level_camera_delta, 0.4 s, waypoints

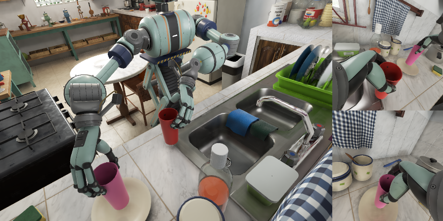R -179 383 241, 29 94 -17, -25 -9 -96, 57, tips 15 10 125, 21 81 125, 4 83 126, -13 78 122. L -24 404 480, -66 68 -31, -43 0 90, 61, tips 15 -9 124, 21 -85 126, 4 -85 126, -13 -80 122. Camera 1469, -5 61 79, 100 9 0

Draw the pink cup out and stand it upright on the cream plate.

R500506501500500500485t500515499i500491500m500495499r500499500 L500500500500500500485t501485499i500509500m500505500r500502500
